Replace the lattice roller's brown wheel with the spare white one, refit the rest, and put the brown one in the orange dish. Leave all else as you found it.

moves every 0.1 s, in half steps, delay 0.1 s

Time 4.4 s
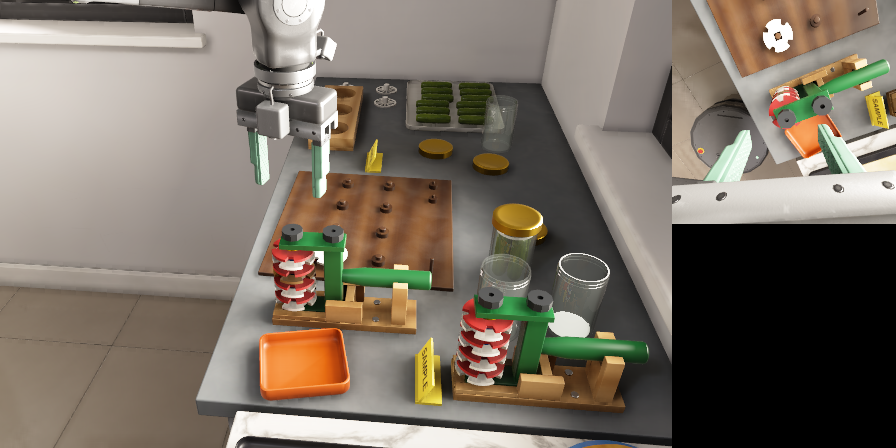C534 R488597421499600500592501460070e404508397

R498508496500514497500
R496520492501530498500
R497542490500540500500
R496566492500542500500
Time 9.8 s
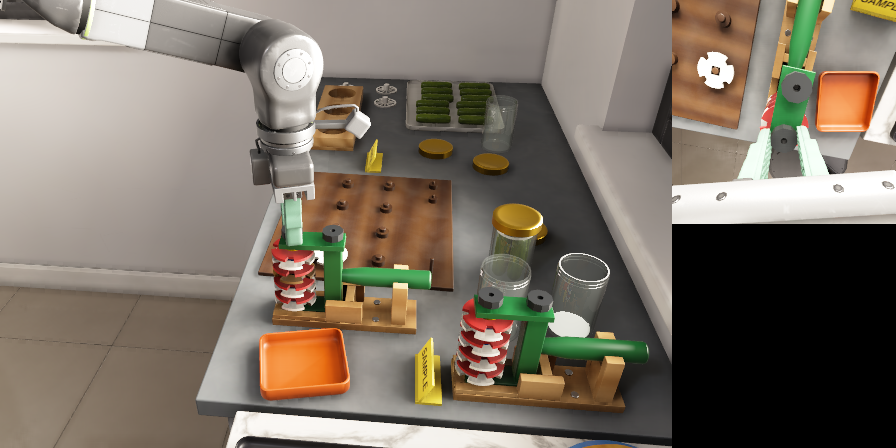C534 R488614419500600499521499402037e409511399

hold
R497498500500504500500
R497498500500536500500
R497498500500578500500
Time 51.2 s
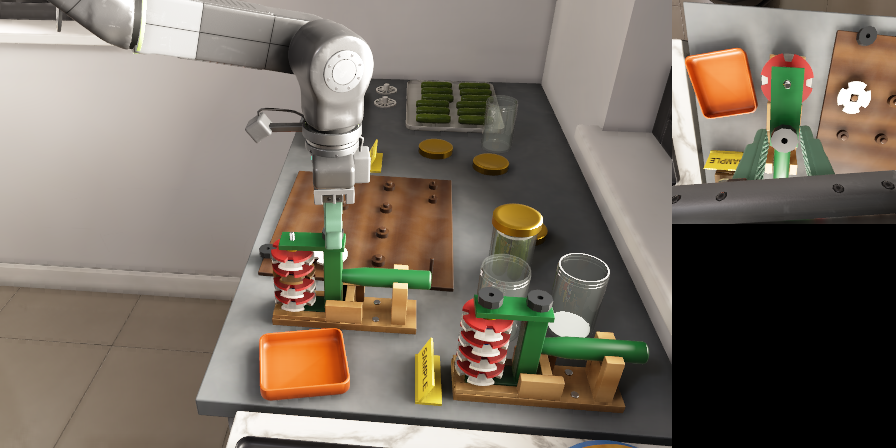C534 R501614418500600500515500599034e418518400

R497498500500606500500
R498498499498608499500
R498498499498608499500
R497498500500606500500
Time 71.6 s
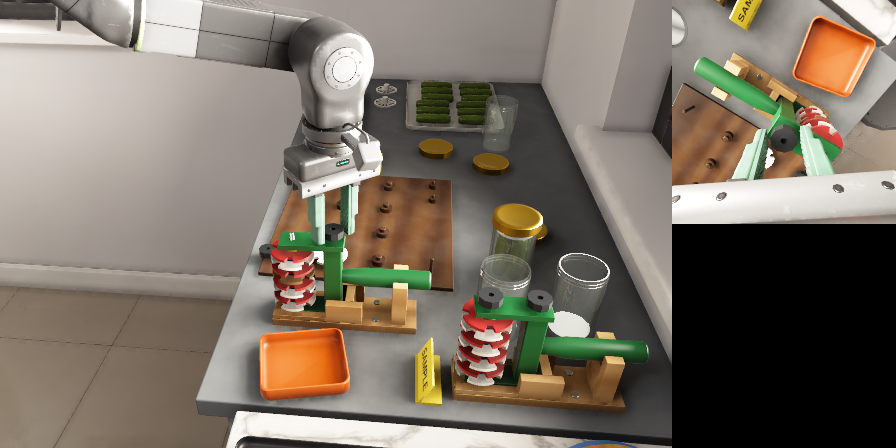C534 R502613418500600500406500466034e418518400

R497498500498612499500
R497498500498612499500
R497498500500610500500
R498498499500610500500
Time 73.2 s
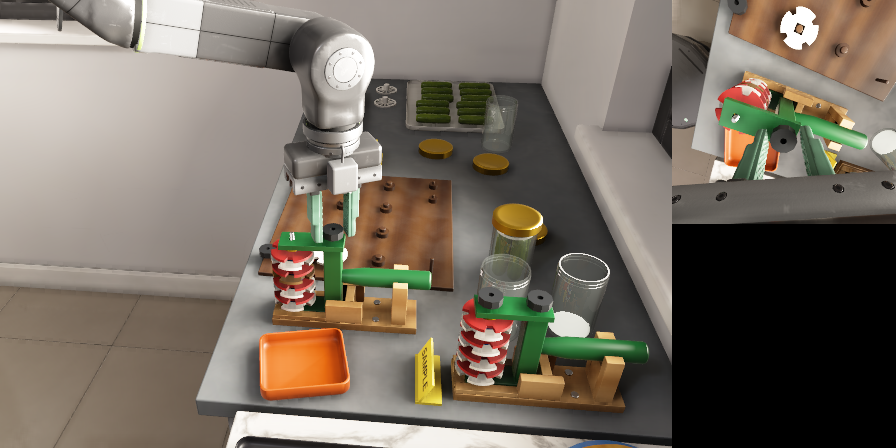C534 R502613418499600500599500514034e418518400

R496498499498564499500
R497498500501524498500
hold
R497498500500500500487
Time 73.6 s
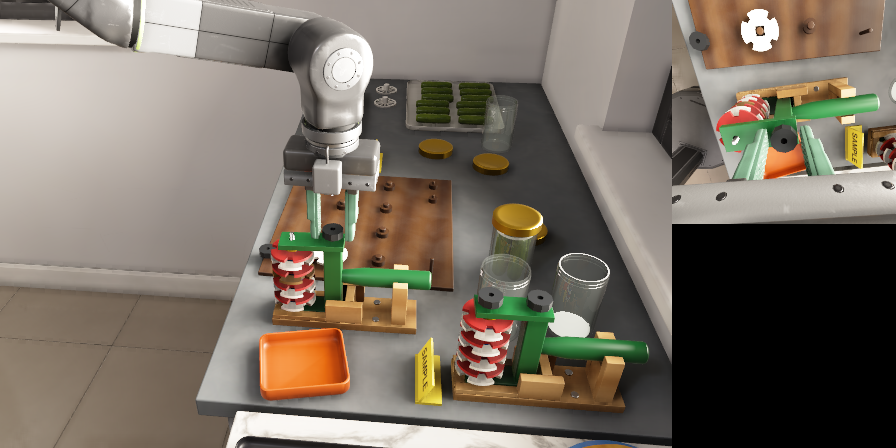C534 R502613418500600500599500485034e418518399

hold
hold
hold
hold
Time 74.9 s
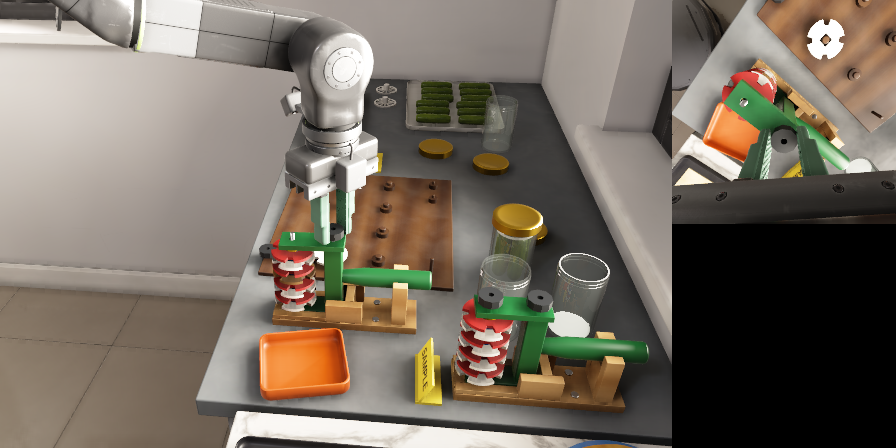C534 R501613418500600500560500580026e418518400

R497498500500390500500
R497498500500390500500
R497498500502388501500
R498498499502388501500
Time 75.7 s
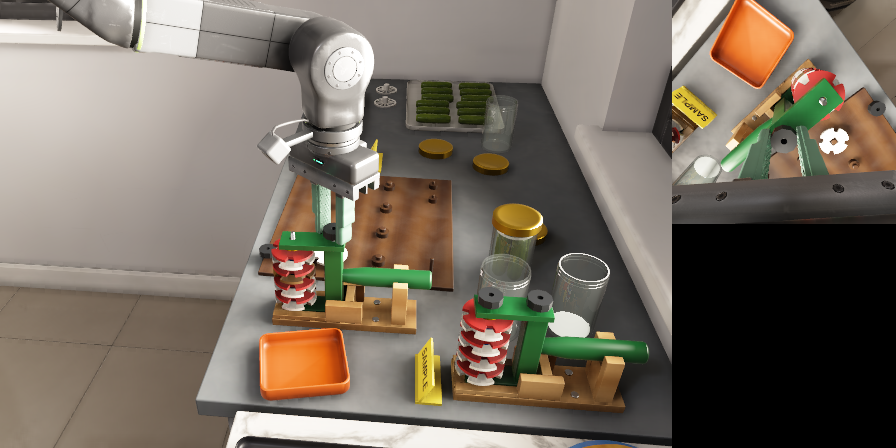C534 R502613418500600500415500552026e418518400

R496498499502388501500
R496498499502388501500
R497498500500390500500
R497498500500390500500
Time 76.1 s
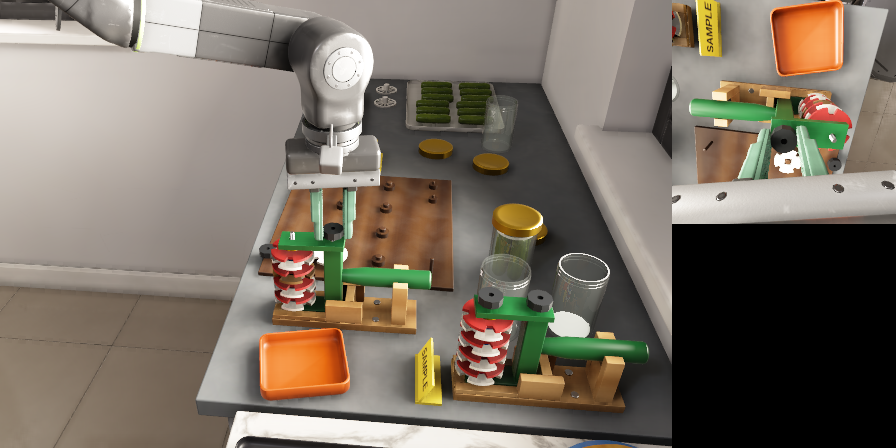C534 R502613418500600500404500471026e418518400

R497498500500388500500
R497498500500388500500
R498498499500390500500
R498498499500390500500
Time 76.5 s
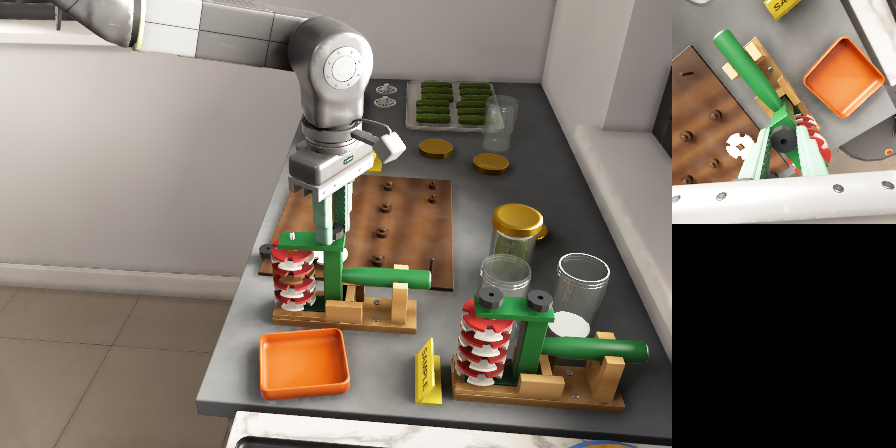C534 R502613418500600500458500409026e418518400

R497496498502396501500
R496494499502434501500
R497492500
R497494500
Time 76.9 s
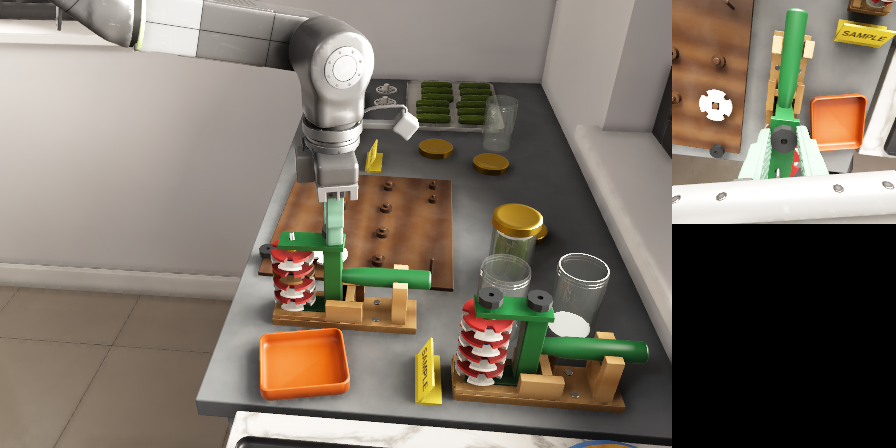C534 R502612418500600500516500401026e418518400

hold
hold
R497492500
R496482502498504499500
R490470513498528499500
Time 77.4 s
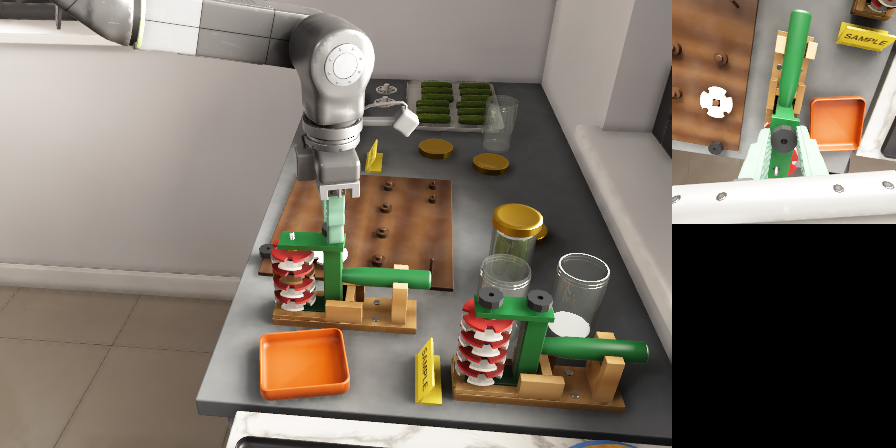C534 R502611418500600500516500401026e417517400

R480466530500556500500
R464472560500568500500
R447482588500568500500
R439498602500568500500
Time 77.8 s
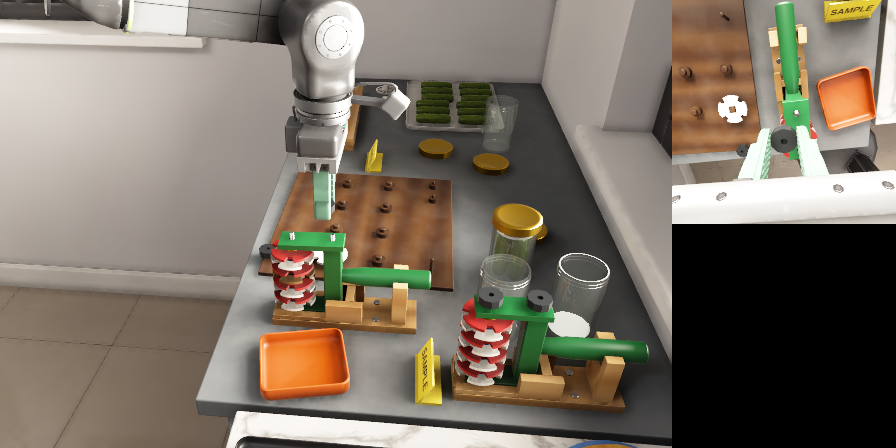C534 R496605428500600500475500403026e412515404

R439512602500570500500
R441530599500570500500
R446548593500570500500
R453572580500570500500
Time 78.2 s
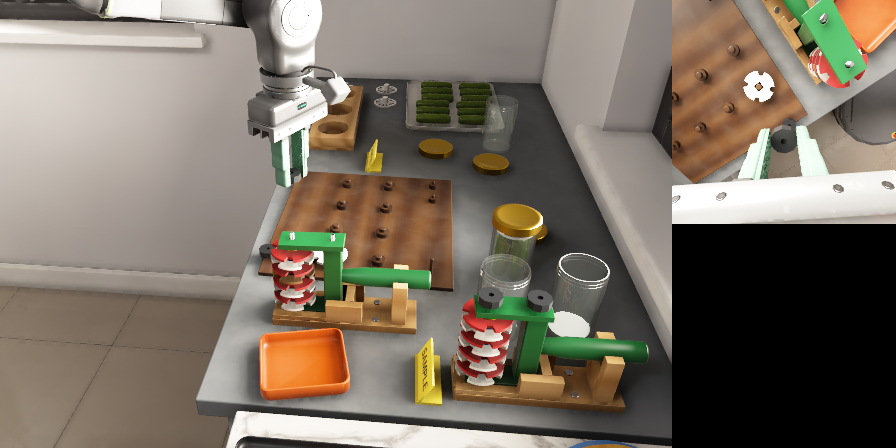C534 R483610450500600499430499428026e407516414

R461590564501570498500
R474600540501570498500
R484594523501570498500
R493570510500570500500
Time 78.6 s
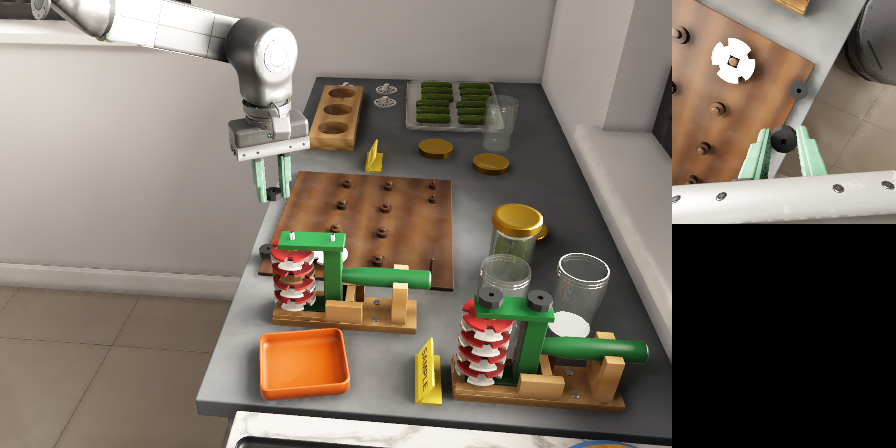C534 R477630462500600499404500473026e409523423

R495542504500566500500
R497520500501540498500
R498506499500514500500
R498500499
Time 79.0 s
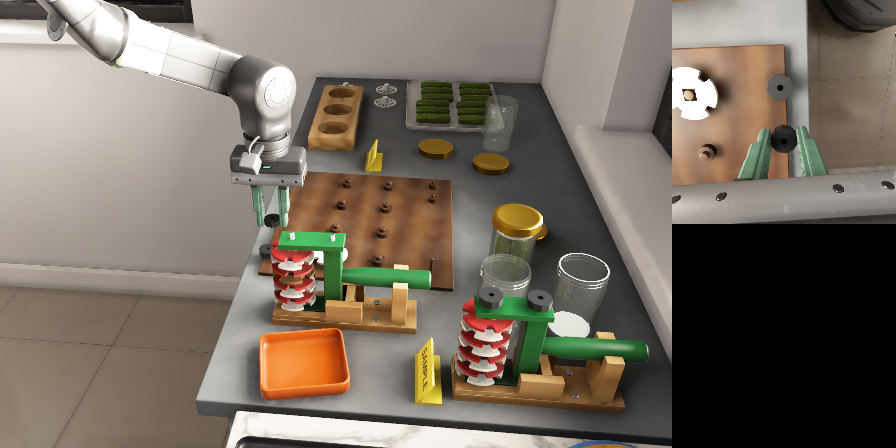C534 R476639463500600500401500511026e411526425

hold
hold
R500508497501500498500
R500518497
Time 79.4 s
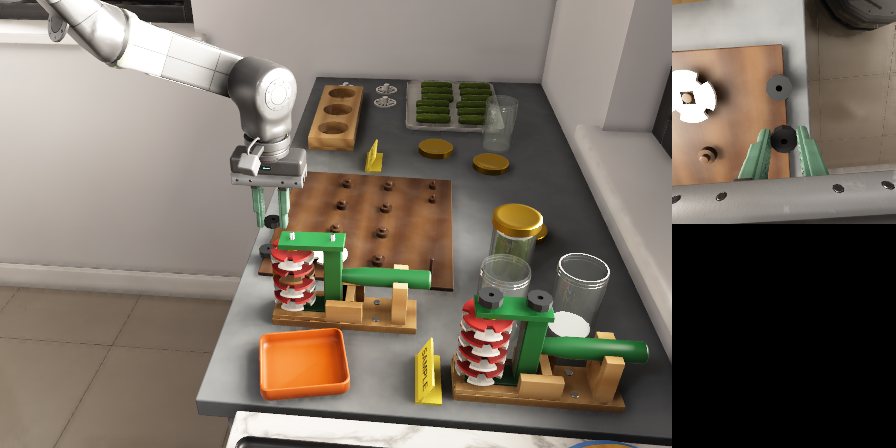C534 R476640463500600500401500511026e411526425

R498526499
R498526499
R498516499
R498504499
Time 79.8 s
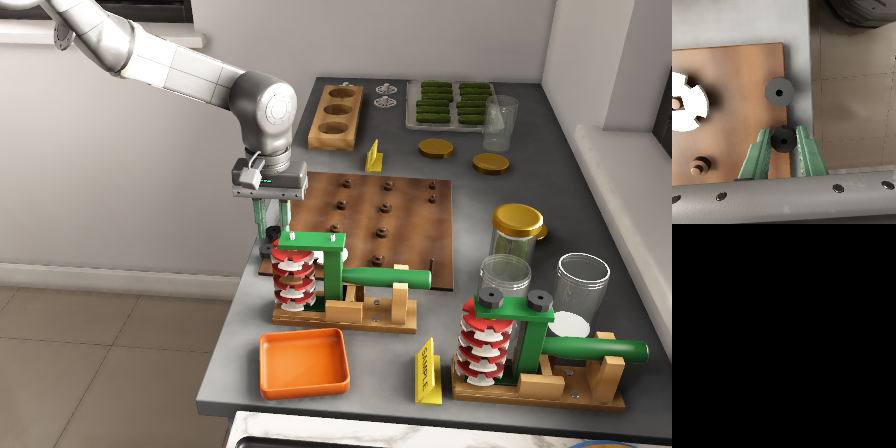C534 R476645463500600500401500511026e413528427

hold
hold
R503492500
R511488499
R525490497
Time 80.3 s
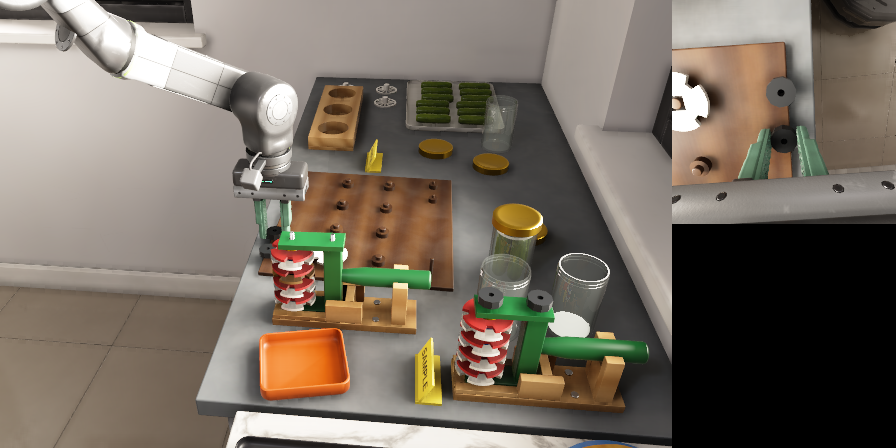C534 R477644463500600500401500511026e413528426

R535496497
R530504498
R514508498
R503506500
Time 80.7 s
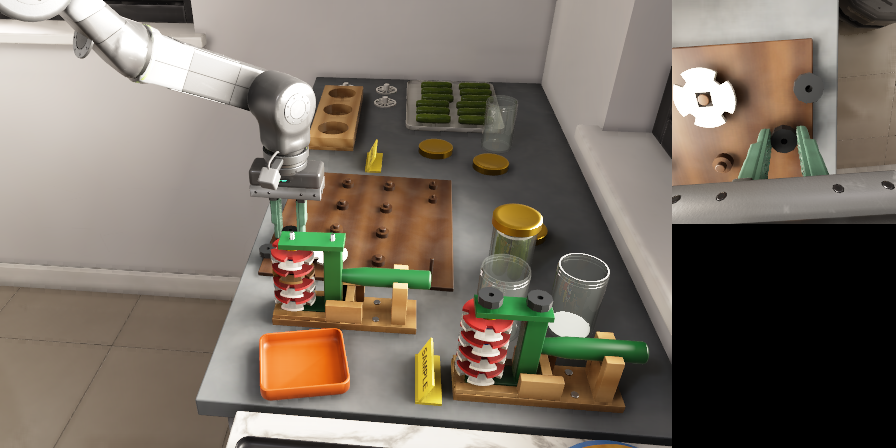C534 R484644462500600500401500511026e417532426

hold
hold
R498498499500500500512
hold
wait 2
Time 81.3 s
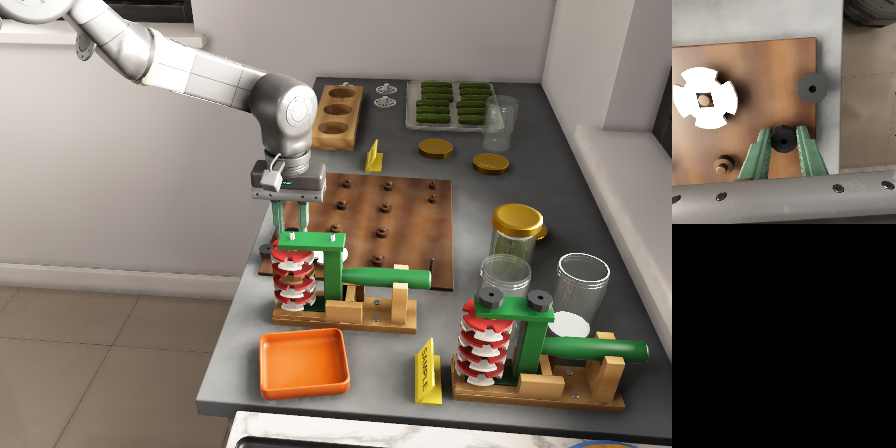C534 R484645462500600500401500511038e417532427

R498496499
R498482499
R498462499500504500500
R498432496500528500500
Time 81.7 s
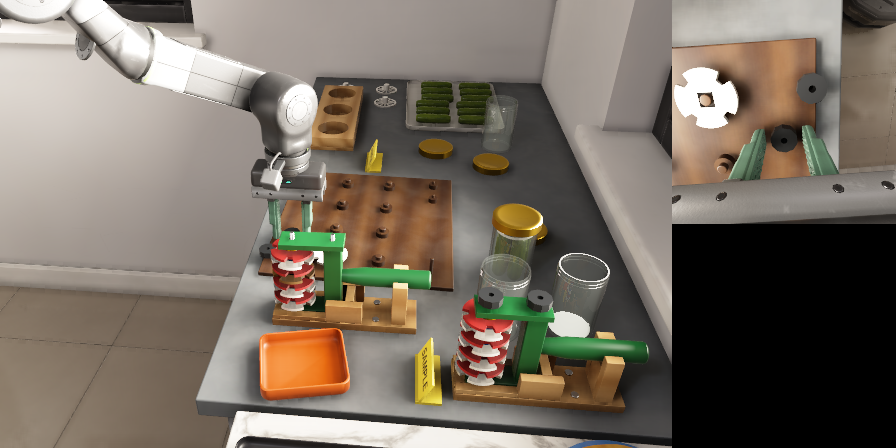C534 R484642462500600500401500512038e416530426

R500406490500554500500
R504390475500566500500
R509390459500568500506
R516402437500568500500
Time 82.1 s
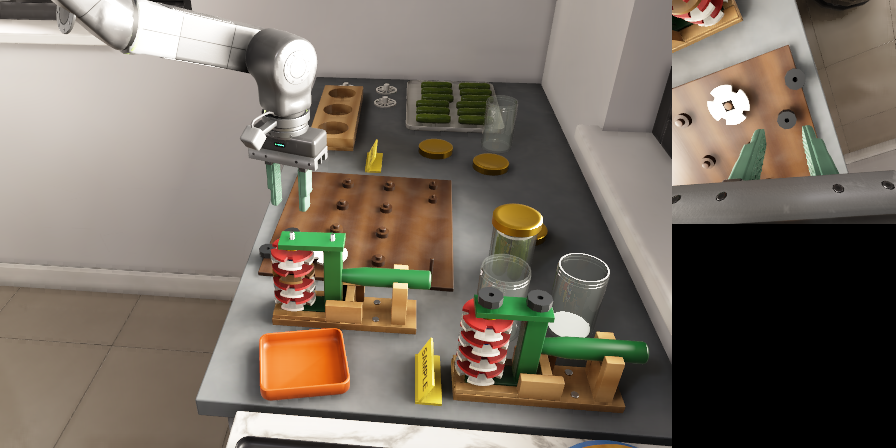C534 R485622459500600500413500549038e411521418

R519418419500568500500
R524442400500568500500
R525466388498568499500
R527488387497568500500
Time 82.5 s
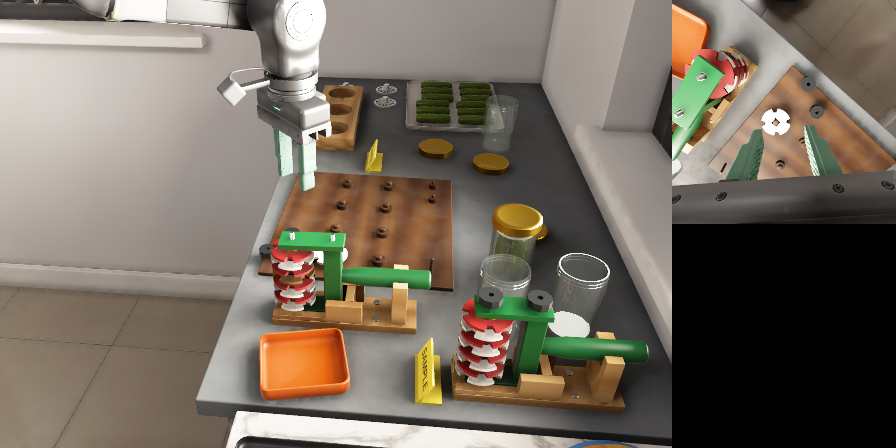C534 R490606440500600501449500586044e409514406

R525504396500566500500
R517520422500566500500
R508534450500562500500
R503542480498540499500
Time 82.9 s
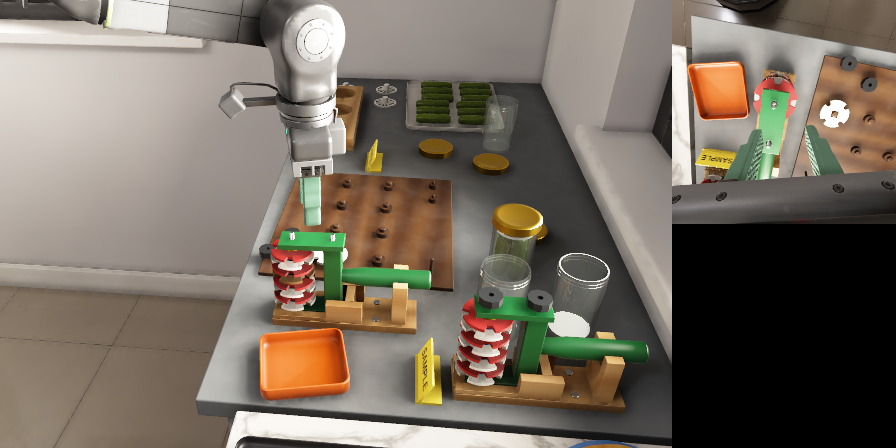C534 R494609420500600500497500600044e412514399

R499540494
R497524500
R496510499
hold
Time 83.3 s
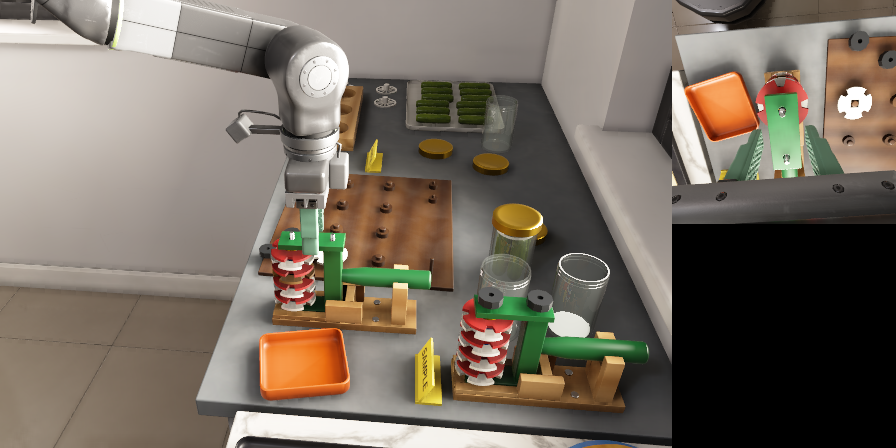C534 R495616418500600500509500600044e414515400

hold
hold
R497498500500500500481
hold
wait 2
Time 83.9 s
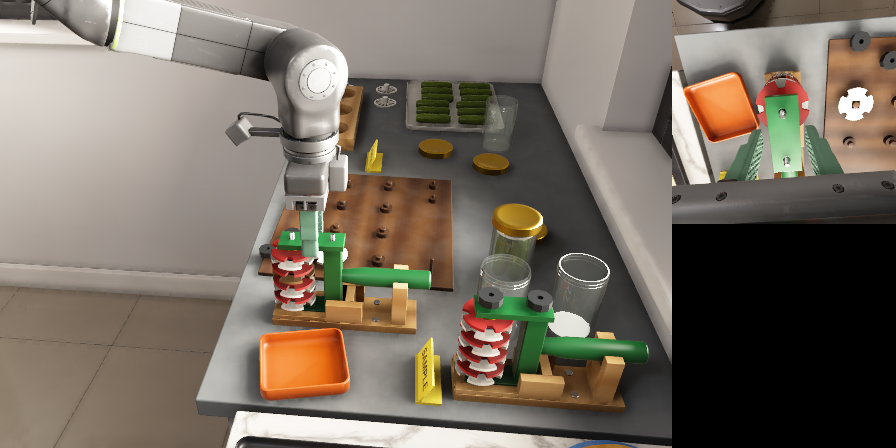C534 R495616418500600500509500600032e414515400

hold
R498498499
R498494499
R497488500500500500490
R497478500
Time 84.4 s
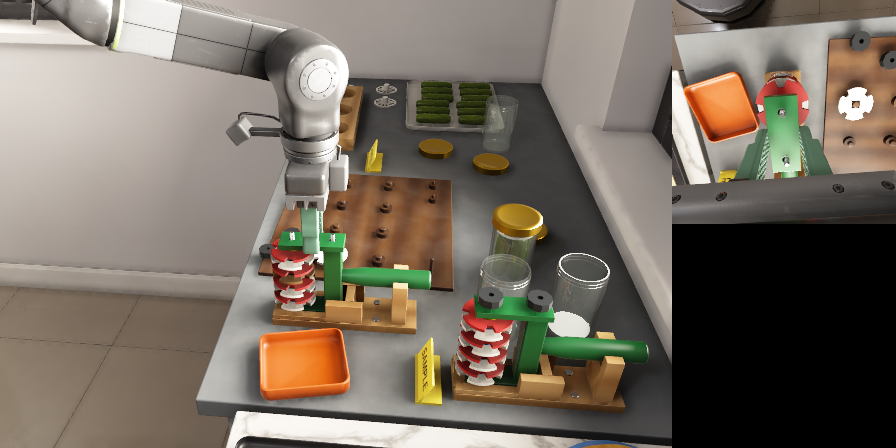C534 R495616418500600500509500600031e414515399

R497468500
R495462509500488500500
R495460529500468500500
R492466562500456500500
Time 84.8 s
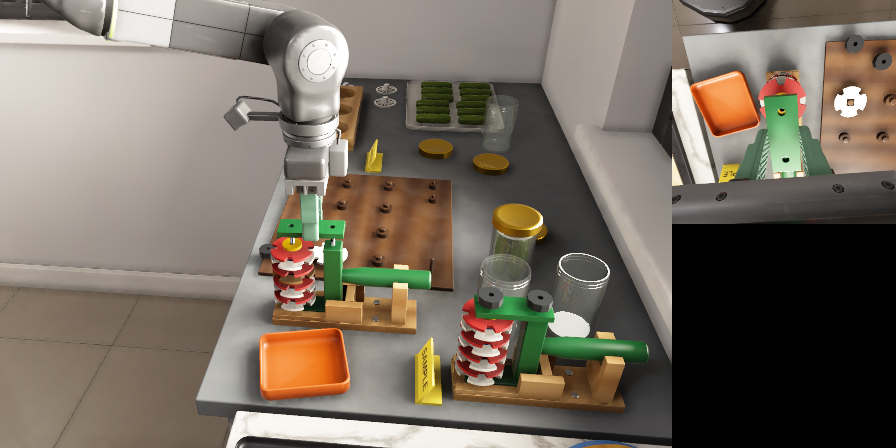C534 R495609420500600500502500600031e412514400

R491476597500452500500
R488488620500450500500
R485496627502450501500
R485504627502450501500
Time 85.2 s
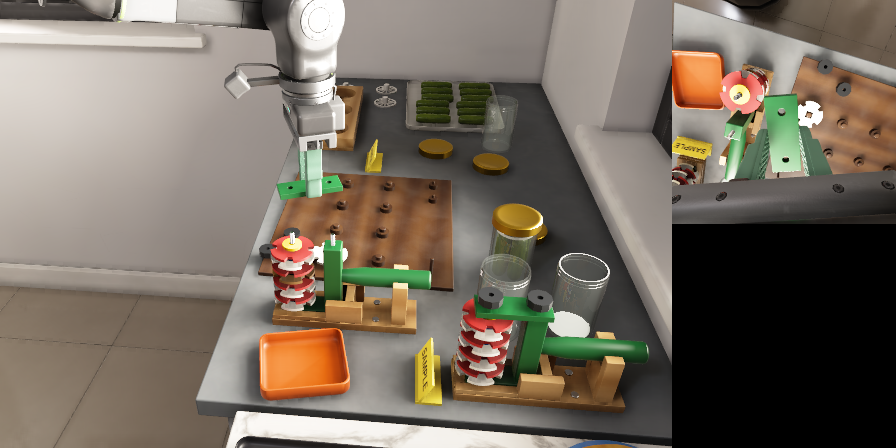C534 R493605442500600499465501594031e412518411

R486512626500450500500
R486524626501450498500
R487536621503450500500
R489552613502450501500
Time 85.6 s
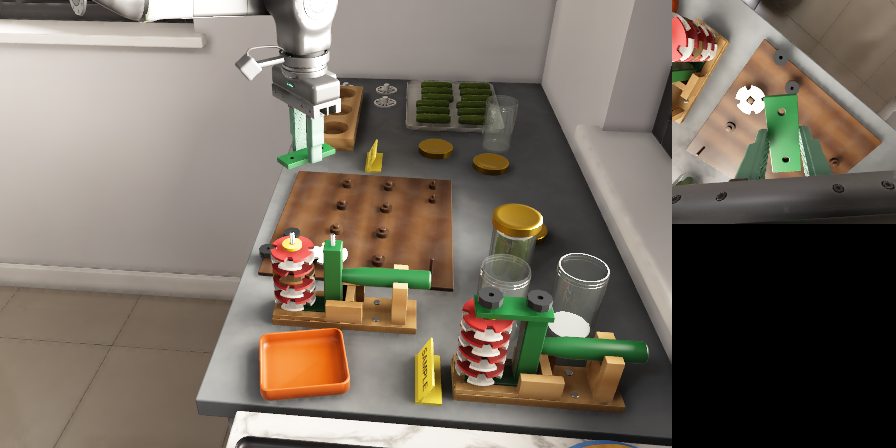C534 R490609470500600499433500574031e414529426

R490572601500450500500
R491590581501452498500
R493600555503452500500
R497588530503450500500
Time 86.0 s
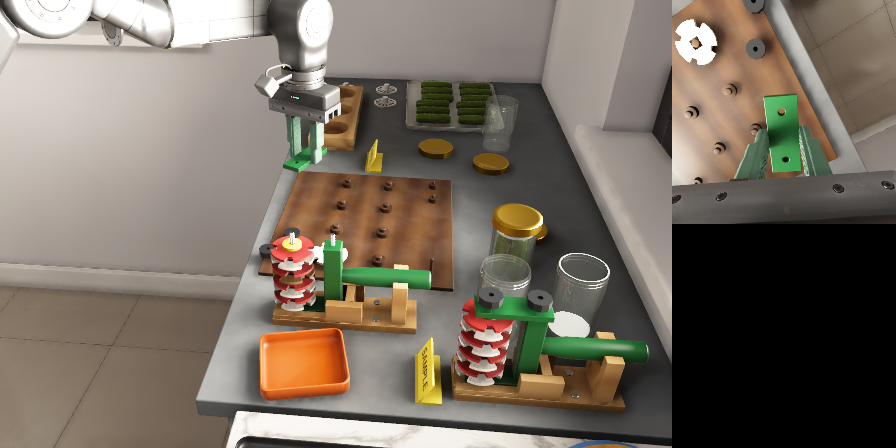C534 R489626490500600499410500544031e417544439

R497562513501450498500
R499534502501462498500
R498514499500482500500
R500504497
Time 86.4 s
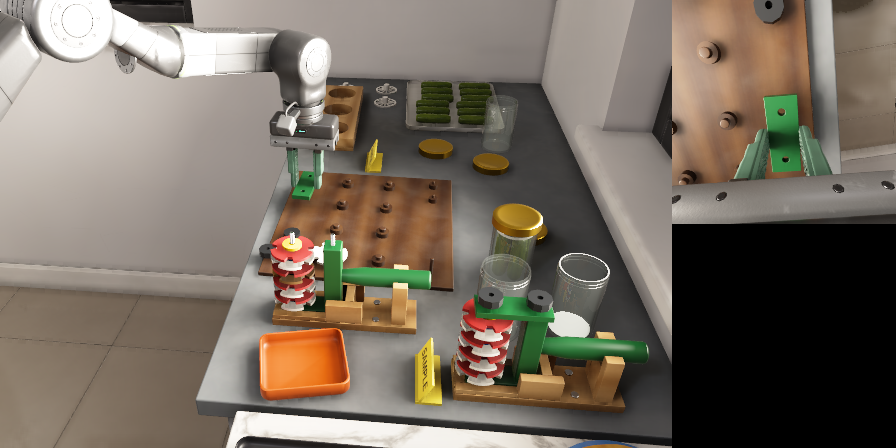C534 R489639493500600500401500514031e418548441

hold
hold
hold
R497508498
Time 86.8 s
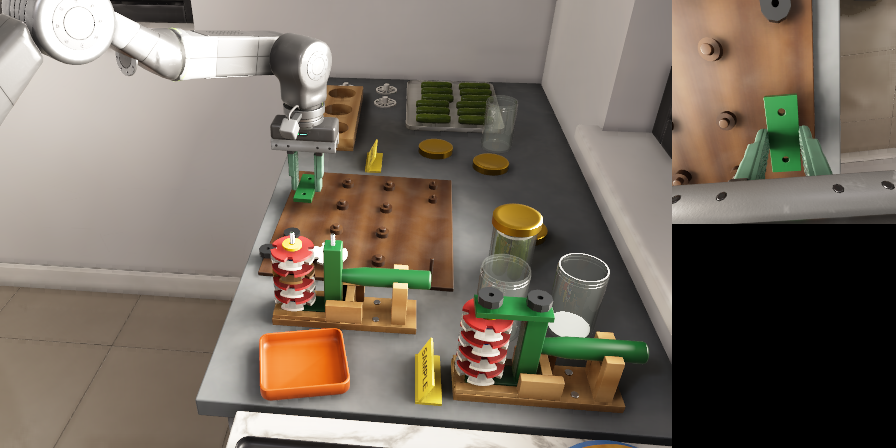C534 R489639493500600500401500514031e418548441

R497518498
R496526499
R497526500
R498516499
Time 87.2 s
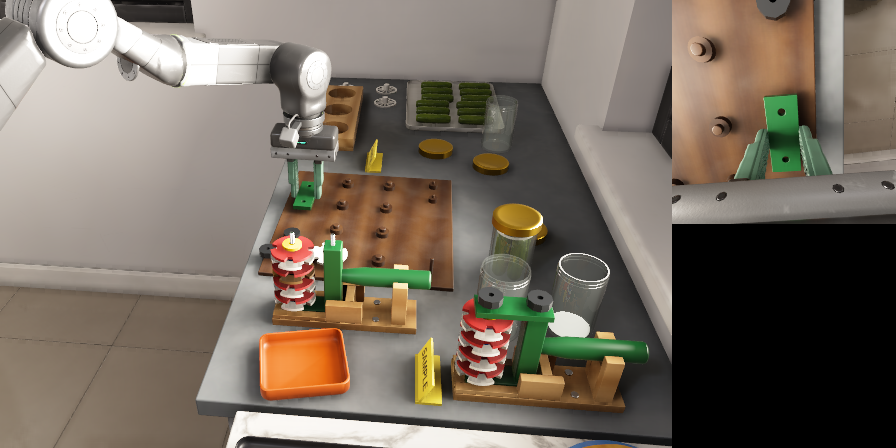C534 R488644493500600500401500514031e419550442

hold
hold
R498500499502500501513
hold
hold
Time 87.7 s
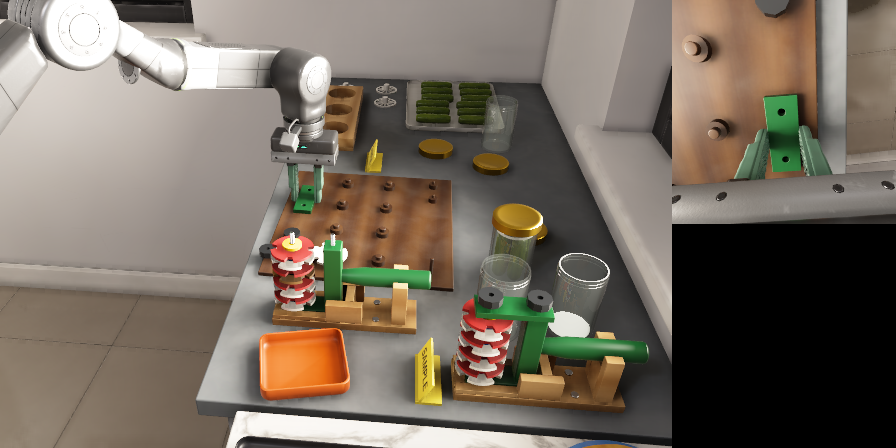C534 R488645493500600500401500514031e419551442

hold
hold
hold
R498488499
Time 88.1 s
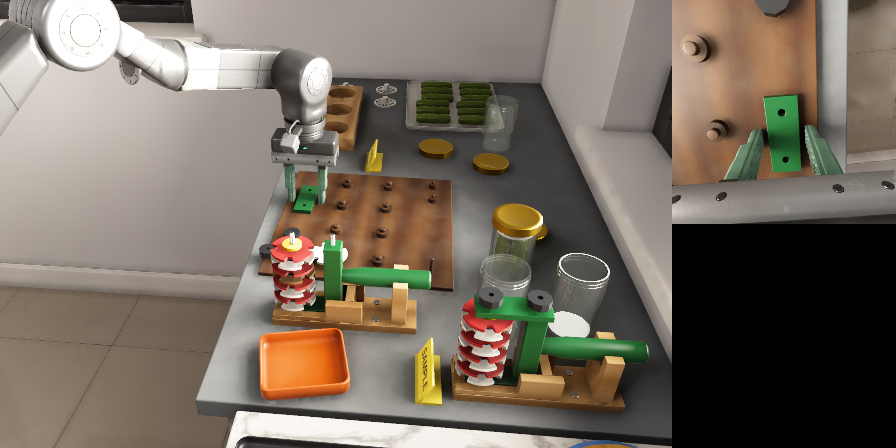C534 R488645493499600500401499514044e419551442

R498474499
R498446496501512498500
R499418492500532497500
R498400476498546499500
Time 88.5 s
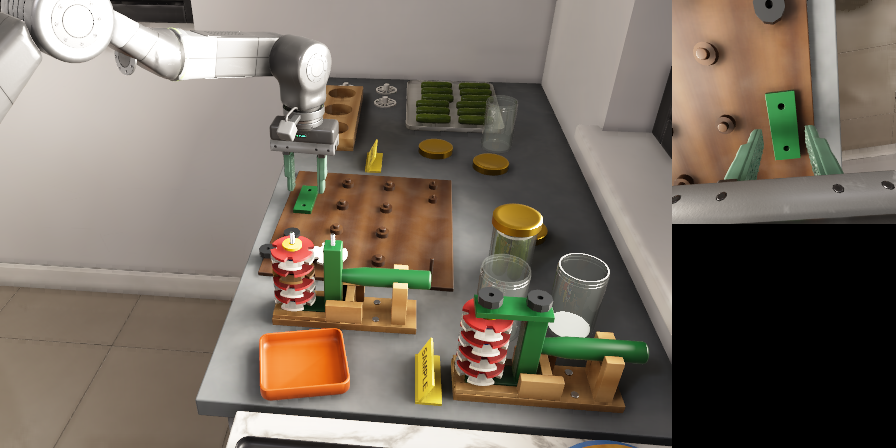C534 R488634492500600500403500525044e417545440

R499396456500550500500
R498402433500550500493
R498418415500550500500
R498436400500550500500
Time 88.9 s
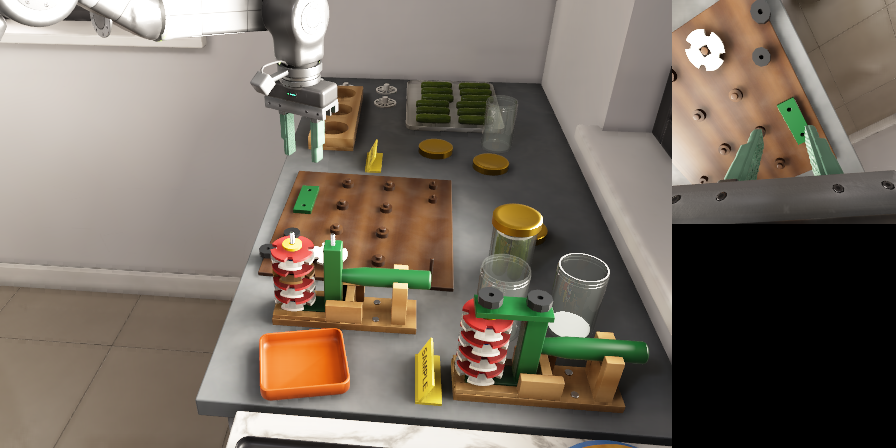C534 R488614479501600500419500559044e413531429

R497452392499550502500
R497466386499550502500
R499478383500548500500
R499486380500548500500
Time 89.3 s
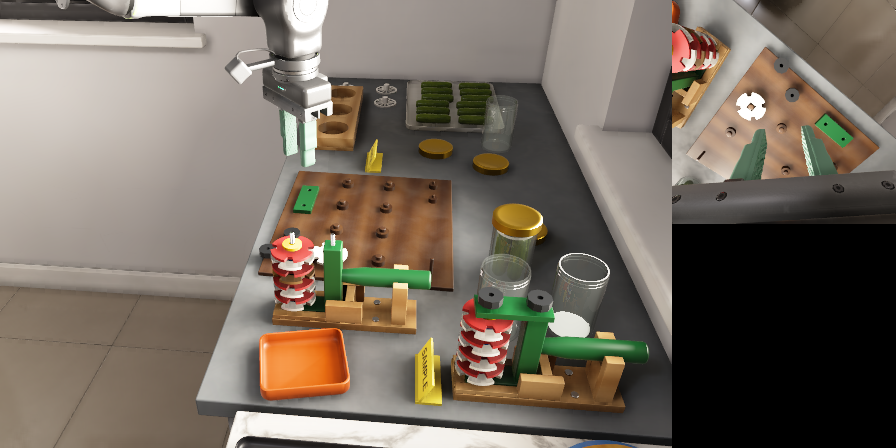C534 R488606454500600500447500585037e410518414

R496492381500550500500
R496500384497550500500
R497506386497550500500
R498516405500550500500
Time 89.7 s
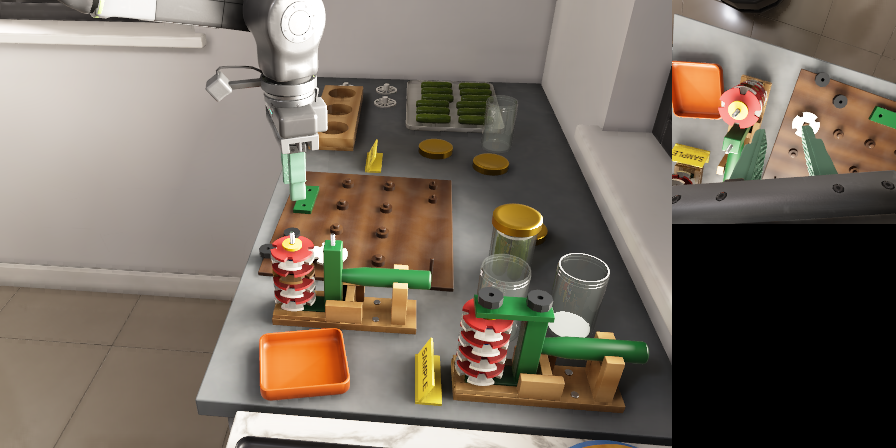C534 R488606429500600500482500598037e407511402

R498526433500548500500
R498534463498538499500
R498538486498518499500
R497534498
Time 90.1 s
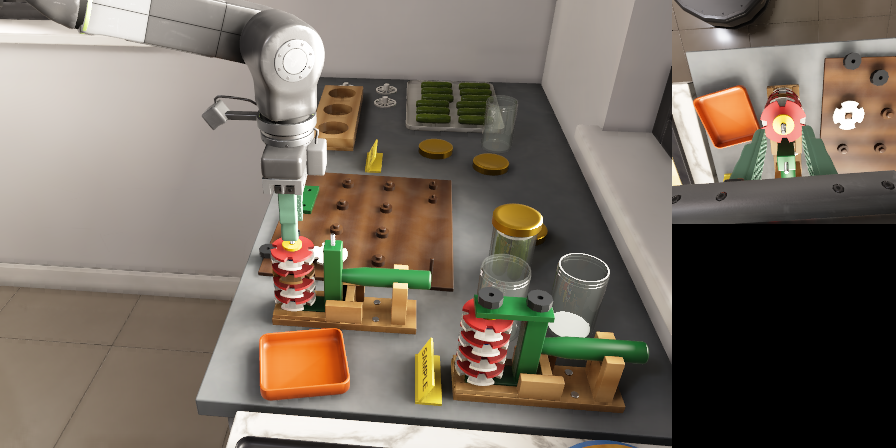C534 R488613419500600500509500600037e409511399

R497526500
R497514500
hold
R497500500
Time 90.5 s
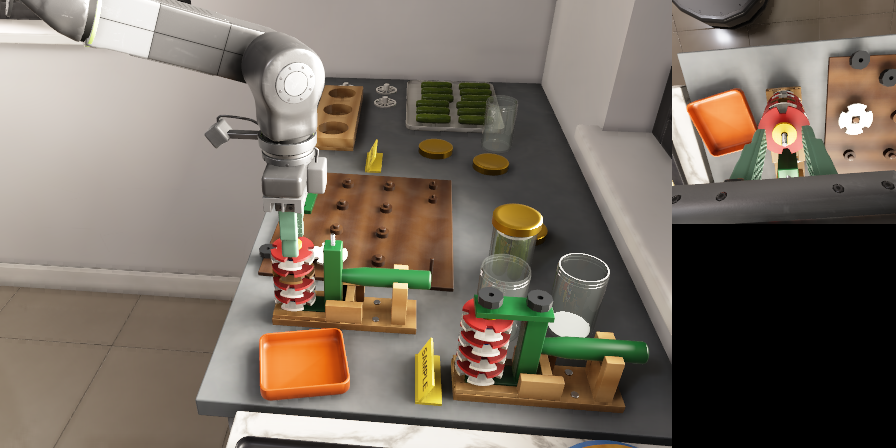C534 R488618419500600500509500600037e410513399

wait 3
R498498499500500500481
hold
hold
R496498499
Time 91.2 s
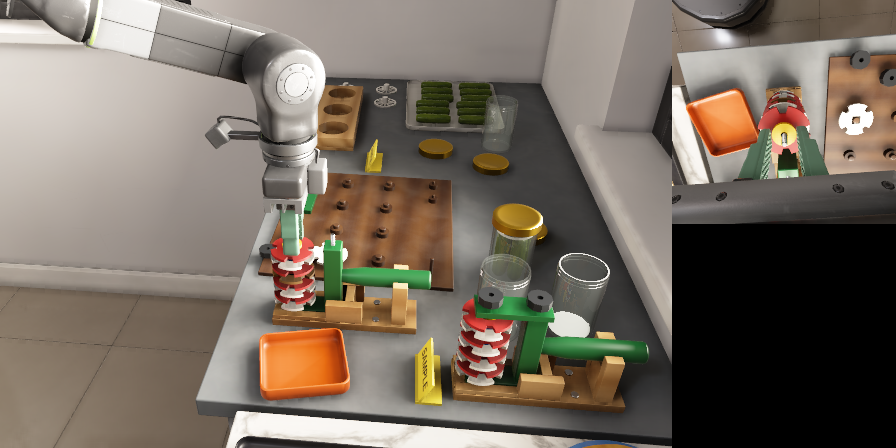C534 R488618419500600500509500600025e410513399

hold
hold
R497494500
R497486500500500500490
R497474500
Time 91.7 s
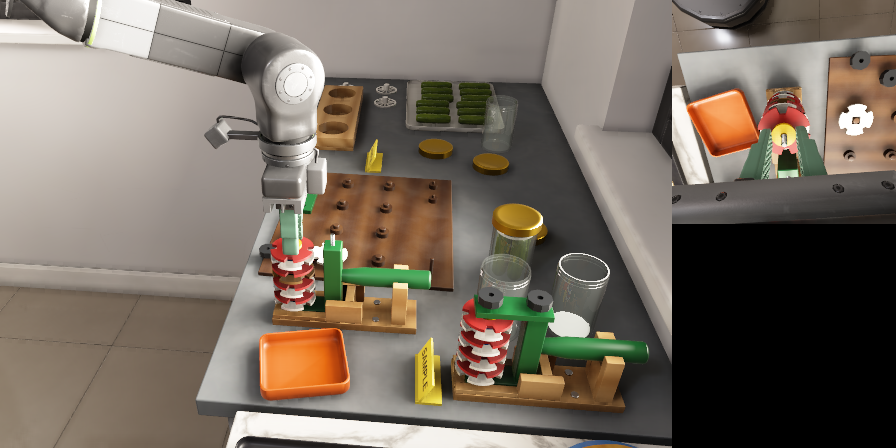C534 R488617419500600500509500600025e410512399

R497462500
R498456509500492500500
R496456528500476500500
R494466556500464500500
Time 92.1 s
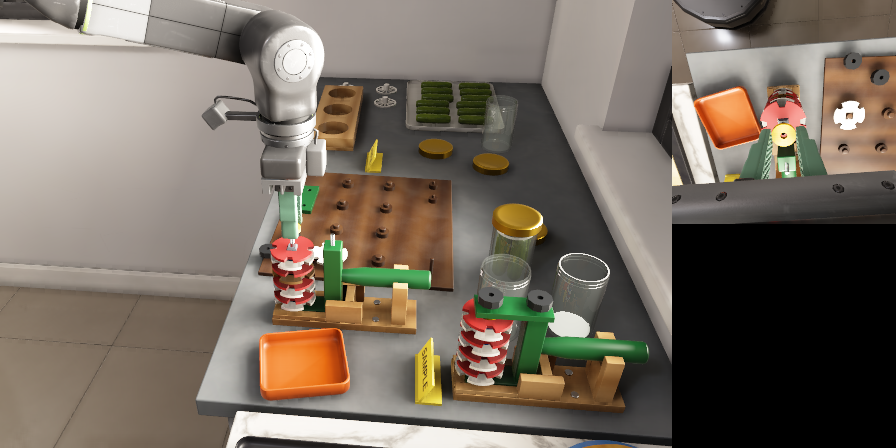C534 R488609420500600500504500600025e407511399

R493476591500462500500
R492492615500462500500
R490506624500462500500
R492520622502462501500
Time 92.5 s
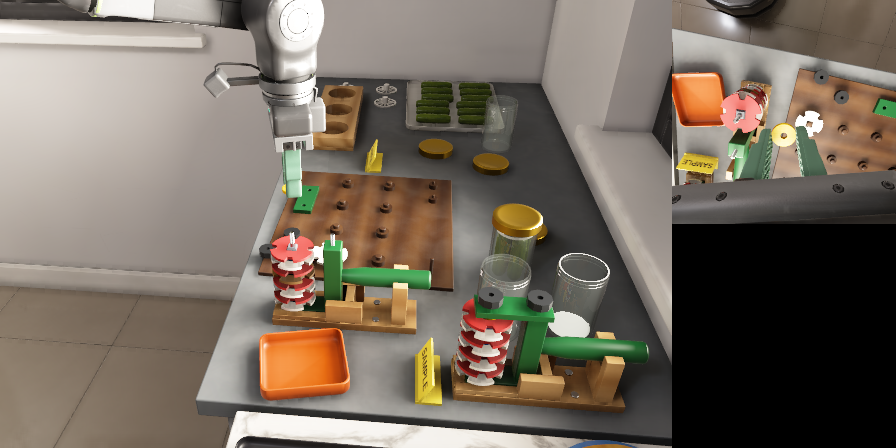C534 R487606441500600499475501597025e408515410

R494534616503462500500
R492556605503462500500
R492578590501462498500
R496596568501462498500
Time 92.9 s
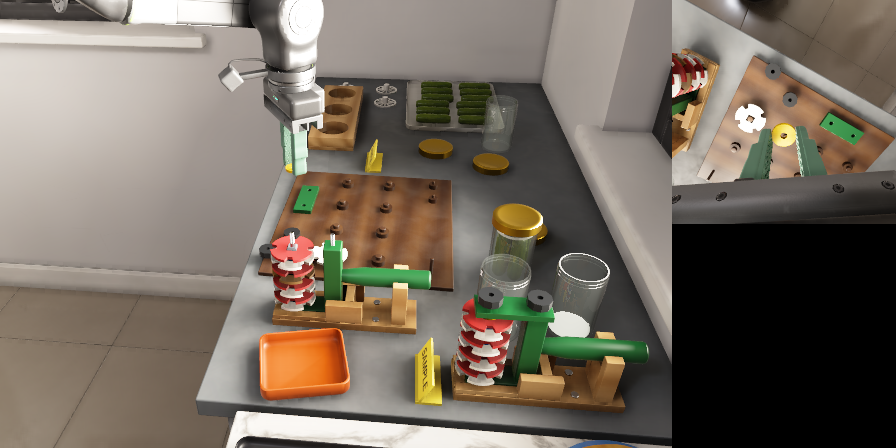C534 R486616466500600500448500586025e412525424

R497604543501462498500
R497590520502462501500
R497560508500462500500
R499530502501470498500
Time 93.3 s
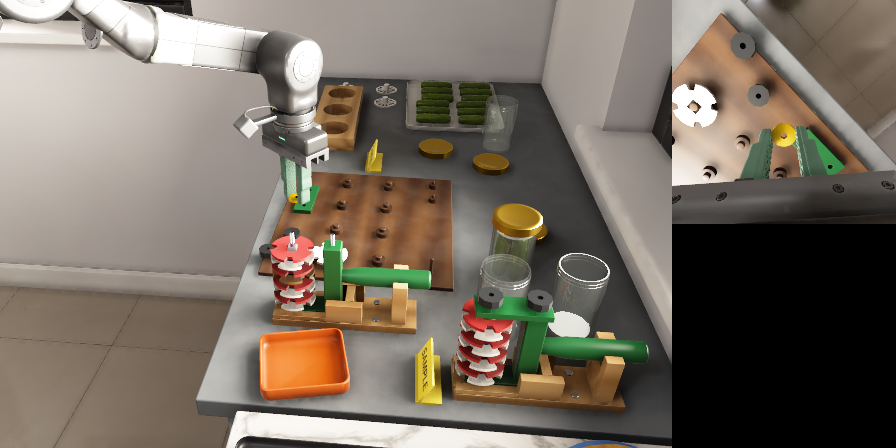C534 R485636474499600500426500567025e416535431

R498512499
hold
hold
R498498499500500500500
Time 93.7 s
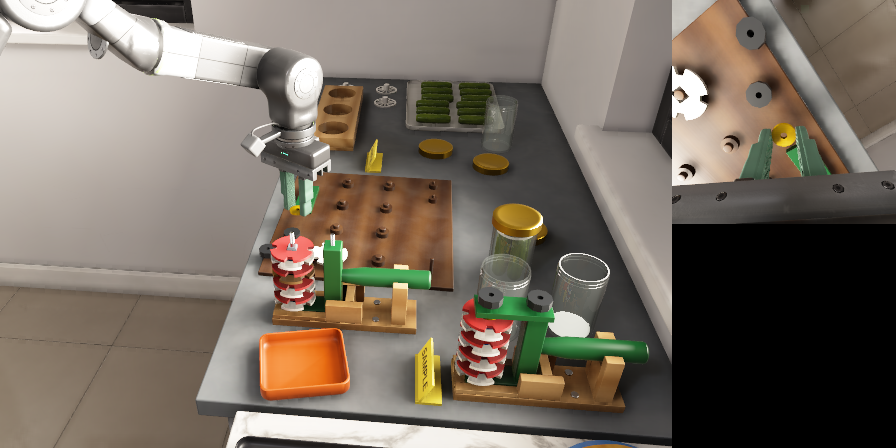C534 R486639475500600500420500559025e417535431

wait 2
R496508499
R496518499
R496526499
R498526499
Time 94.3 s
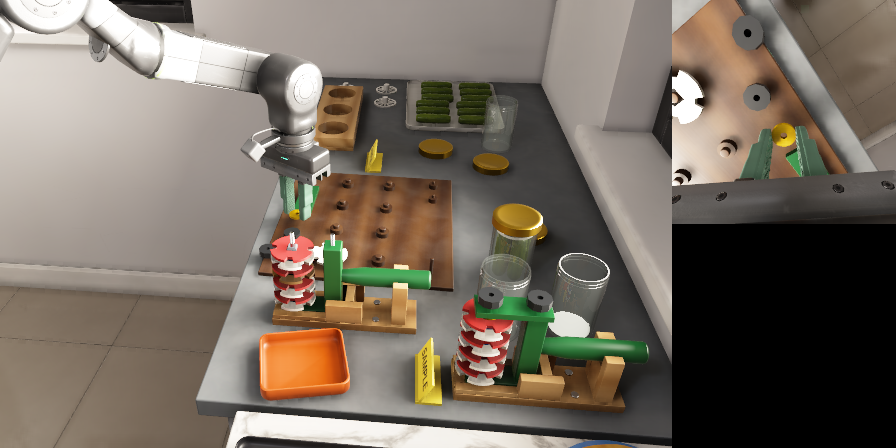C534 R485643475500600500420500560025e417537432

R498516499
R498504499
hold
hold
R498498499500500500512
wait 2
